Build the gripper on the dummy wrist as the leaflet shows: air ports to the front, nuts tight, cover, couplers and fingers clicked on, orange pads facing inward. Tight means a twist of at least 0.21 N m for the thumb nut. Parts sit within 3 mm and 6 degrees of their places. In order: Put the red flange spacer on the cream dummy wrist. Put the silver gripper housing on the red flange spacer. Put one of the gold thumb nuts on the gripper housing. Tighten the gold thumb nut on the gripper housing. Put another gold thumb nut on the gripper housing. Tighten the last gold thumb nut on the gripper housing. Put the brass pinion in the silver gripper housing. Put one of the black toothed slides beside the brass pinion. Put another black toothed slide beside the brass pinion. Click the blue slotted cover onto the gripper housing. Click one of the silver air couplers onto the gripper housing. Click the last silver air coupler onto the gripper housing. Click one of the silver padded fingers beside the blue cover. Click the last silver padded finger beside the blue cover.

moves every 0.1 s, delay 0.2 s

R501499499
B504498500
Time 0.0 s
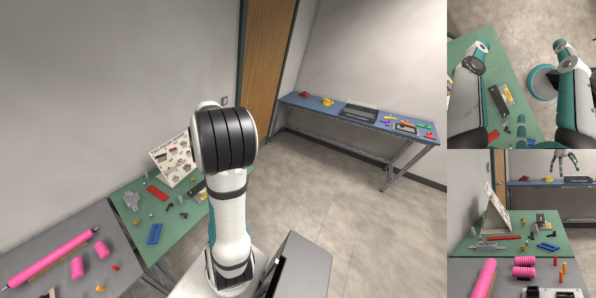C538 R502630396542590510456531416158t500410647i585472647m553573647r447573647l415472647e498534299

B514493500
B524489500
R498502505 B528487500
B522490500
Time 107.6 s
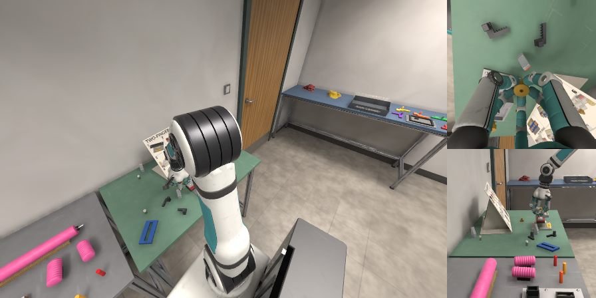C538 R445658380493599511465487593023t500481645i518494646m511516645r488516645l481494646e491535303

R514505509493489494500
R505509503497496497500
R502505499
R501500499
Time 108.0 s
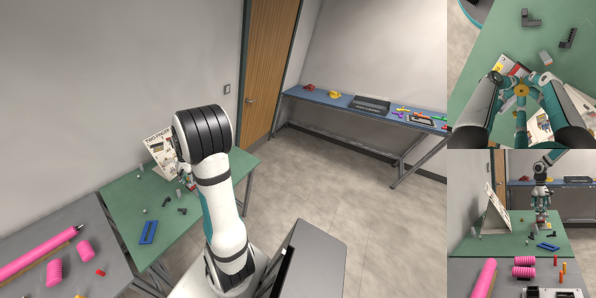C538 R451659383502600499448502585023t500481645i518494646m511516645r488516645l481494646e488538310

hold
hold
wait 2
R500499499
hold
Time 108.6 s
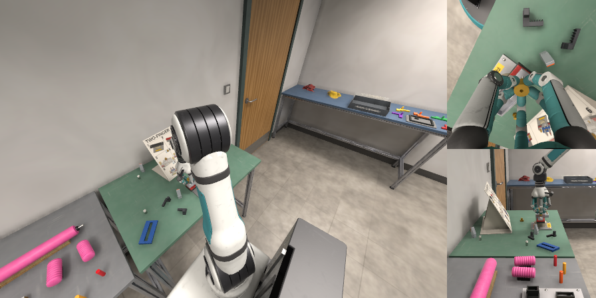C538 R451660383502600499448502585023t500481645i518494646m511516645r488516645l481494646e488538311

hold
Ri490504495r506491495l511505494
hold
hold
hold
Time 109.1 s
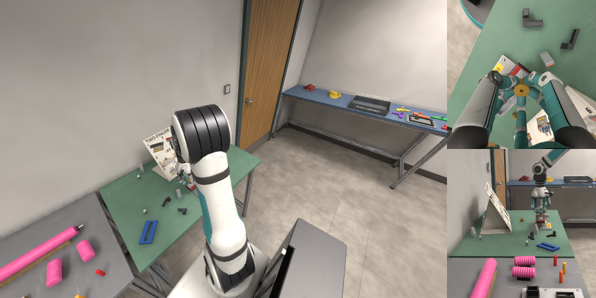C538 R451660383502600499448502585023t500481645i518494646m511516645r488516645l481494646e488538311

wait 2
R501500499
R501502499500500501500
R501504499
R502505500
R501505500
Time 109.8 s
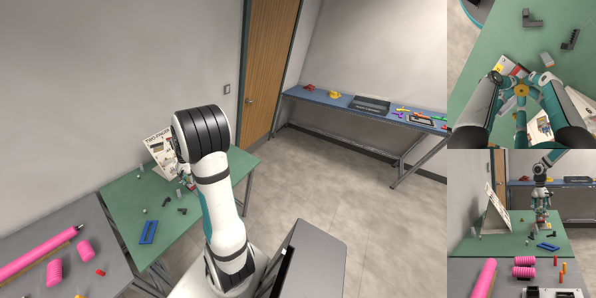C538 R451661383502600499448502585023t500481645i518494646m511516645r488516645l481494646e488538311

R501505499
R501504499
R501503499
R501499499
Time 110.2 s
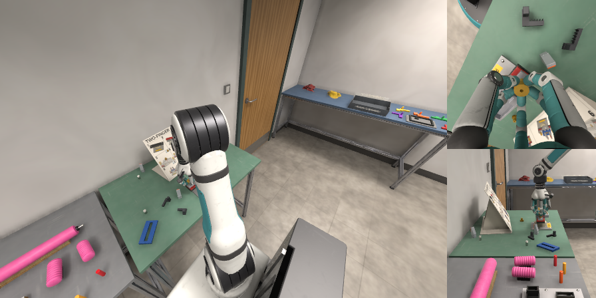C538 R451663383502600499448502585023t500481645i518494646m511516645r488516645l481494646e487539312

hold
hold
hold
hold
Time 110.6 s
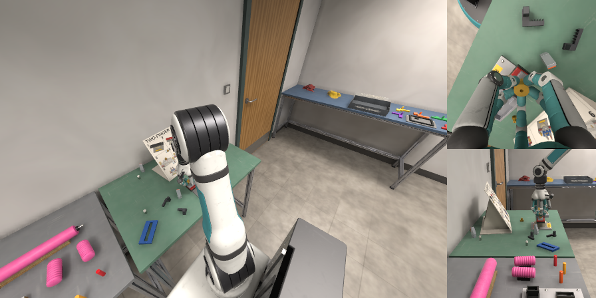C538 R451663383502600499448502585023t500481645i518494646m511516645r488516645l481494646e487539312

hold
R501499500500522500500
R501499500500545500500
R501499500500553500500
R501499500501553500500
R501499500501554500500
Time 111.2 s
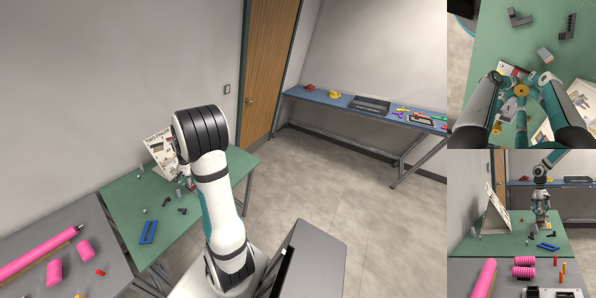C538 R451663383501600498488502599023t500481645i518494646m512516645r489516645l481494646e487539312

R501499500500554500500
R501500500500554500500t500505498m494492495r505490495l511503494
R501500500500553500500
R501499500500553500500
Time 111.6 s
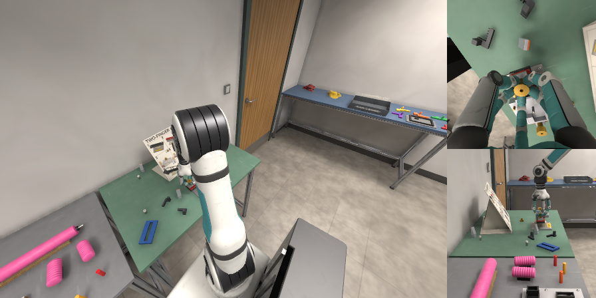C538 R451663383500600498563502578023t500481645i518493646m512515645r489516645l481494646e488539312

R501499500500552500500
R501500500501551500500
R501500499501551500500
R501499499500551500500
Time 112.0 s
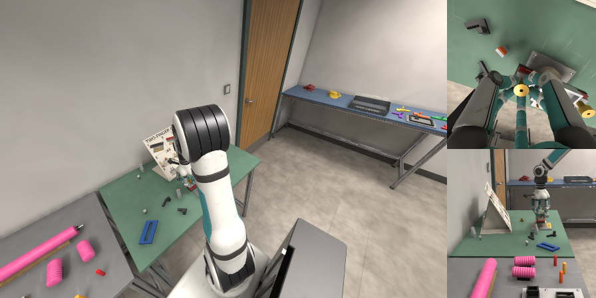C538 R451663383499600499599501510023t500481646i518493646m512516645r488515646l481494646e488538312

R501500500500551500500
R501500500500548500500
R501499500500530500500t500506497i491506495m494492496
R501499500500511500500
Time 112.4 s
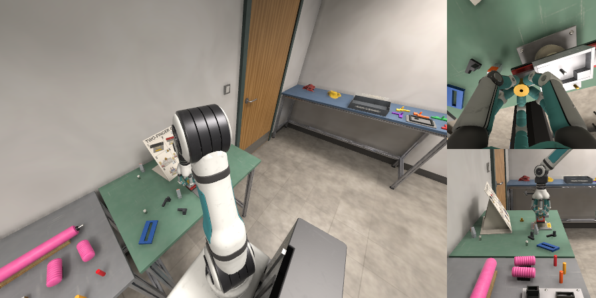C538 R451663383498600500579502439023t500481646i518493646m511516645r488515646l482494646e488538311

hold
hold
R501500500500498500500t500504498i493504496m496494496r504493496l508503496
R501500500500496500500t500501500i498501499m499498499r501498499l503501499
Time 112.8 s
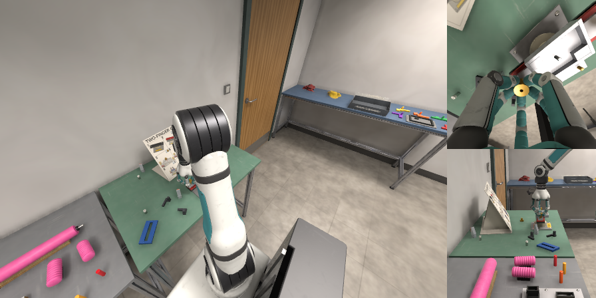C538 R451663383499600501567501425023t500481646i518494646m511516646r488515646l482494646e488538311

R501500499500492500500t500499500i501500500m501500500r500501500l499500500
R501500499500486500500m501500500
R501500500500471500500t500499500i501500500m501500500r500501500
R501500500501455499500t500499500i501499500m501501500l499500500
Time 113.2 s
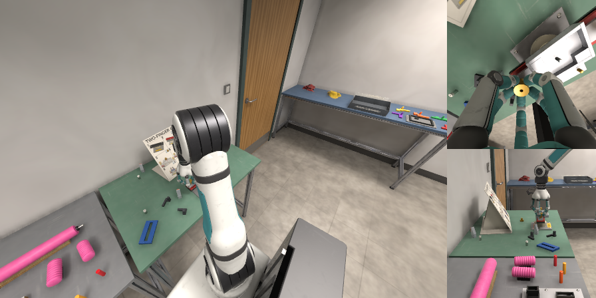C538 R451663383499600501573501432025t500480646i520494646m512517646r487516646l480493646e488538311

R501499500501448499500t500498500i501499500m501501500r499502500l498500500
R501499499500447500500i501499500
R501499499500447500500
R501499500500448500500i502500500m501501500
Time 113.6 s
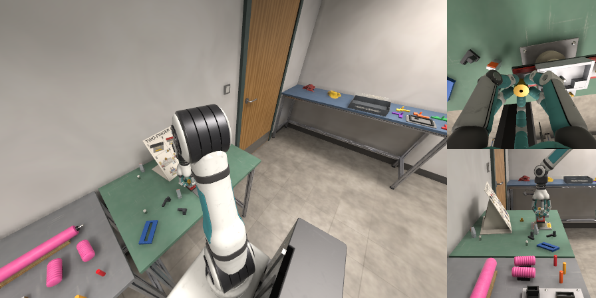C538 R451663383500600501600501491028t500478646i521493646m513518646r487518646l479493646e488538311

R501499500500448499500t500499500
R501499500500447499500i502499500r500501500l499500500
R501499499500447500500
R501499499500447500500
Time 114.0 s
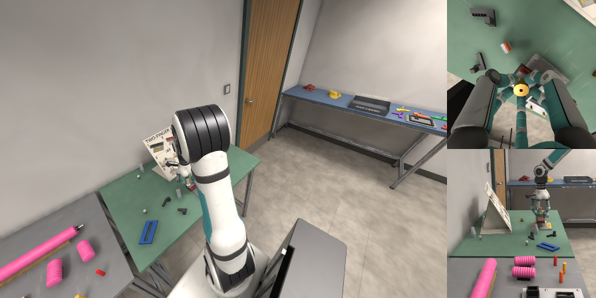C538 R451663383500600500576500564030t500477646i522493646m514519646r486519646l478493646e488538311

R501499499500447500500m501501500
R501499500499447500500
R501499500499447500500
R501499500500447500500m500500501r499501501
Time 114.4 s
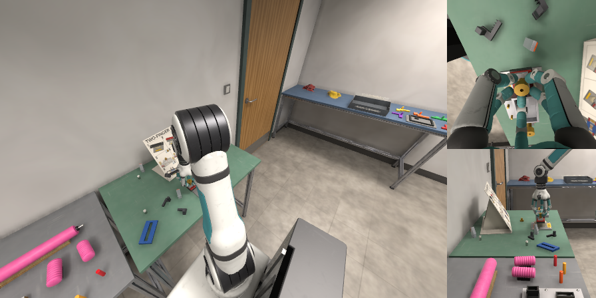C538 R451663383500600500507500600032t500476646i523492646m514519646r486519646l477493646e488538311

R501499499500447500500
R500499499500448500500
R500499500500448500500
R501499500500447500500
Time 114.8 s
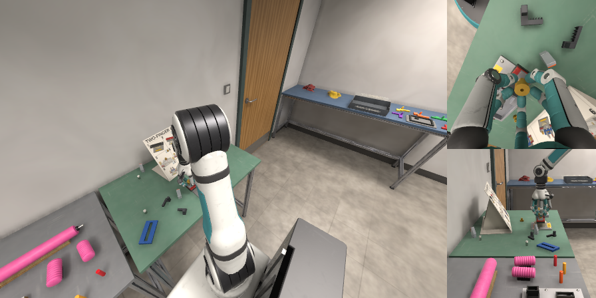C538 R452663383500600500434500575033t500476646i523492646m514520647r486520647l477493646e488538311

R501499499500447500500
R501499499500447501500
R501499500500447500500
R501499500500447500500
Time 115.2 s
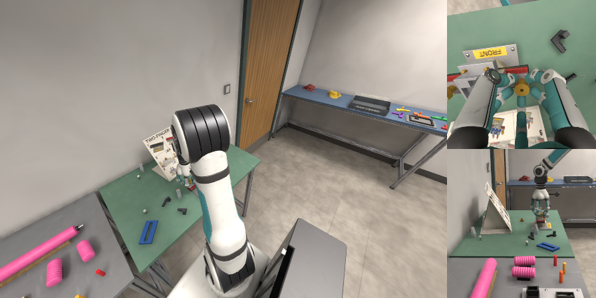C538 R451663383500600500400500505033t500476646i523492646m514520647r485520647l477493646e488538311

R501499499500447500500
R501499499500447500500
R501499500500449500500
R501499500500465500500
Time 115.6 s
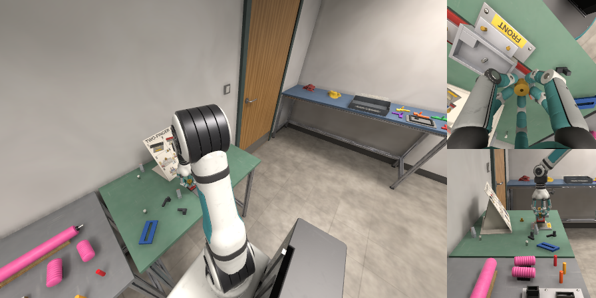C538 R452663383500600500426500432033t500476646i523492646m514520647r485520647l477493646e488538311

R501499499500486500500
hold
hold
R501500500500502500500m499499500r501498500
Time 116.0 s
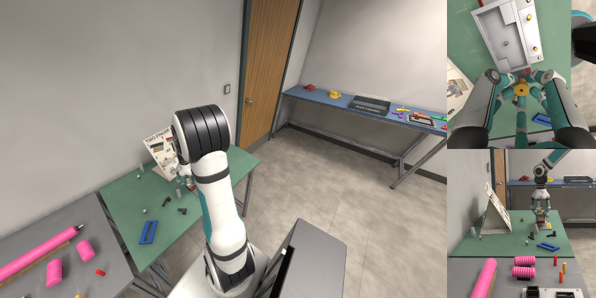C538 R452663383501600500460500408033t500476646i523492646m514520647r485520647l477493646e488538311

R501500500500504500500t500504501i496501501m497496500r503496500l503501501
R501499500500508500500m497495500r503495500l504501501
R501499500500514501500t500505500i495502500m496495499r504495499l504501500
R501499500500530501500m498498499r501498499l503501499
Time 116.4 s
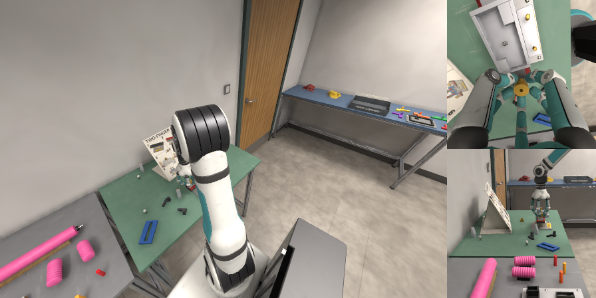C538 R452663383501600500456500410028t500478647i522492647m513518647r487518647l478493647e488538311

R501499499500545500500t500504498i494502497m495495497r504494497l506502497
R501499499500551499500t500508495i490503494m492491493r507489493l510503494
R501499500501552500500t500510494i487504492m490488491r509486491l514504492
R501499500501553500500i489504494m490489492r508487492l513503493
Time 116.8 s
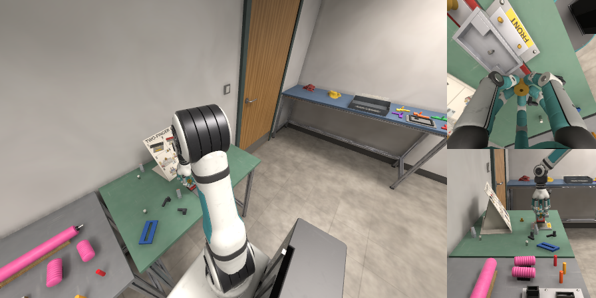C538 R452663383500600500418500443024t500480647i518494647m512516647r488517647l480494647e488538311

R501498500500553500500t500509496
R501498500500553500500m490490493
R501498500500553500500
R501498500500553500500
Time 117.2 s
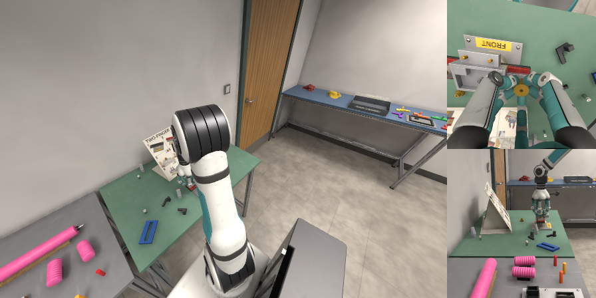C538 R451663383500600500402500518023t500481646i518494646m512515646r489516647l481495646e488538311

R501499500500553500500
R501499500500553500500
R502498500500553500500
R502499500501553500500t500509495i490505494m489491493l512502494
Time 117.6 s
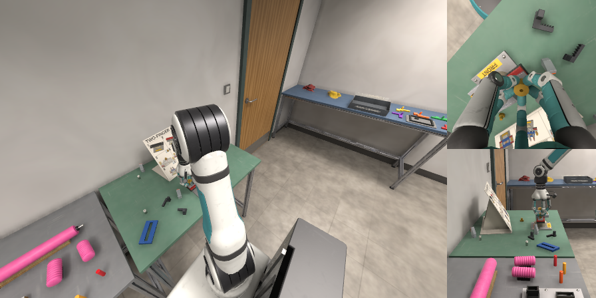C538 R451663383500600500444500583023t500481646i518494646m512514646r489516646l481494646e488538312

R502499500501553500500
R502498500500553500500
R502499500500553500500
R502499500500553500500
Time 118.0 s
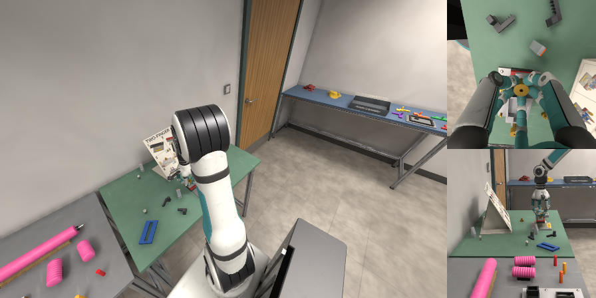C538 R451663383500600500520500598023t500481646i518494646m512515646r489516646l482494646e488538312

R502498499500553500500
R502499499500553500500
R502499499500553500500
R502499499500553500500
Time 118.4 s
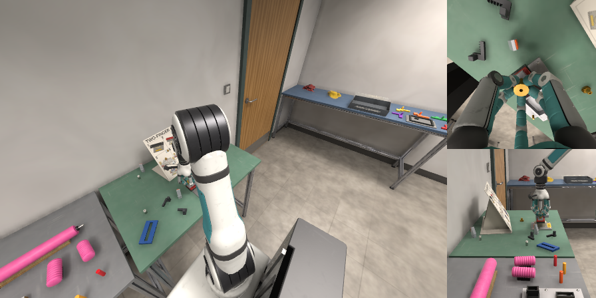C538 R451663383500600500584500554023t500480646i518494646m512515646r488516646l482494646e488538311

R501499499500553500500
R501499499500553500500
R501499499500553500500
R501499499500551499500
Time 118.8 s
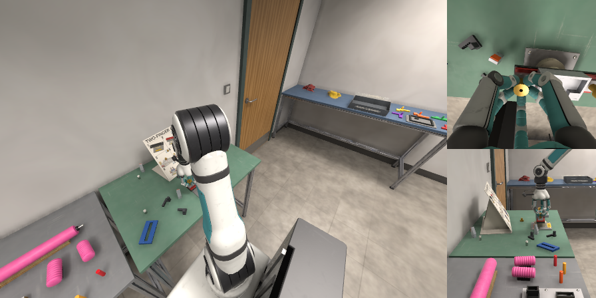C538 R451663383500600500597500477023t500481646i518494646m511515646r488516646l481494646e488538311

R501499499500535499500
R501499499500514500500
Rt500510495i490503495m489491493l512504494
hold
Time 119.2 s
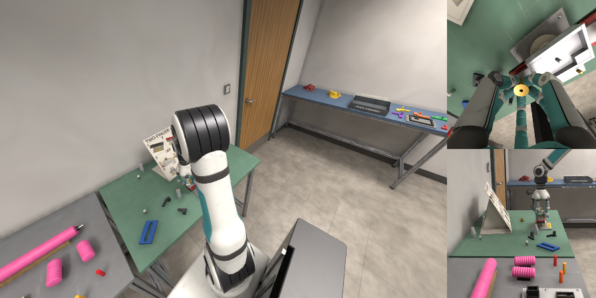C538 R451663383500600500567500426022t500481646i518494646m511515646r488516646l481494646e488538311

Rt500508496i491503496m491492494r507490494l510503495
R501498499500499500500t500503498i496501498m496497498r503496498l504501498
R501498499500497500500t500499500i500501500m501500500r500501500l500499500
R501499499500493500500i501500500
R501499499500488500500m500501500r500501500l499500500
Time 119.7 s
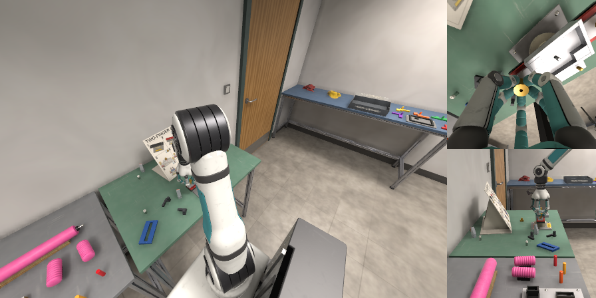C538 R451663383500600500568500426024t500480646i518494646m512515646r488516647l481493646e488538311

R501499500500474500500t500499500i501500500m500501500r500501500
R501499500500458500500t500498499i502499499m501502499r499502499l498500499
R501499499500449500500l497500499
R501499499500447501500t500499500r499501500
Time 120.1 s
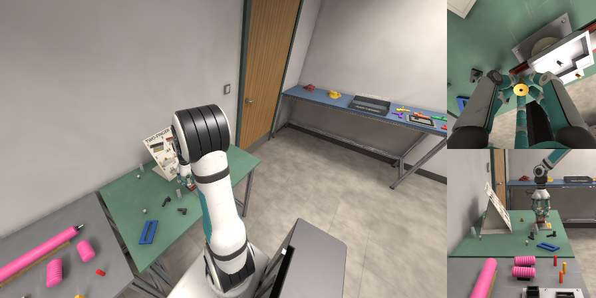C538 R451663383500600500587500450027t500478647i520494646m512517647r487517647l479492647e488538312

R501499500500447501500t500499500i501499500m502502500r499501500l499500500
R501500500500447500500t500499501i501500501m501502501l500500501
R501500500500447500500i501500501r499501500l500500501
R500499499500448500500i501500501
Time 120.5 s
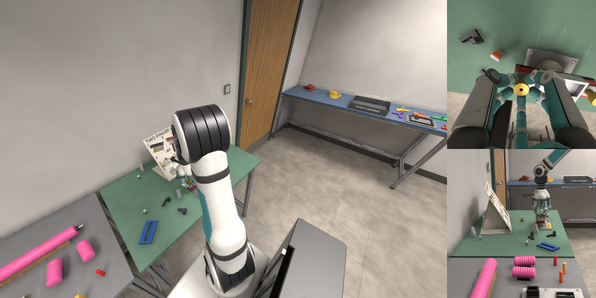C538 R452663383500600500596500526031t500477646i521493645m514518646r486519646l477492646e488538311

R501499499500448500500
R501499499500447500500i501500500
R501499500500447500500
R501499500500447500500
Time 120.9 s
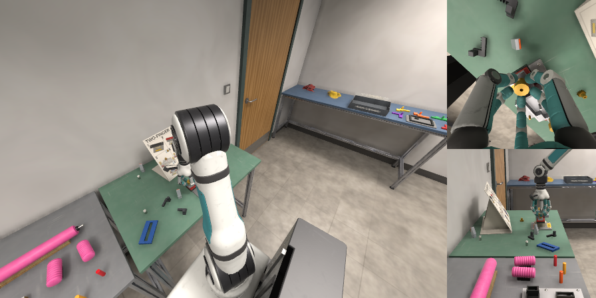C538 R451663383500600500549500587033t500476647i523493647m514520647r485520646l477492647e488538311

R501499500500447500500
R501499499499447500500
R501499499499447500500
R501500500500447500500
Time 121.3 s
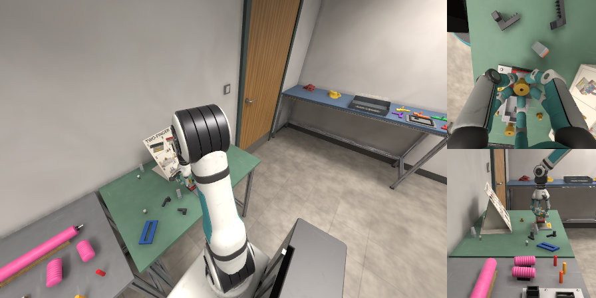C538 R451663383500600500472500596033t500476647i523493646m514520647r485520646l477492647e488538311

R501500500500448500500
R501499499500448500500
R500499499500447501500
R500499500500447500500
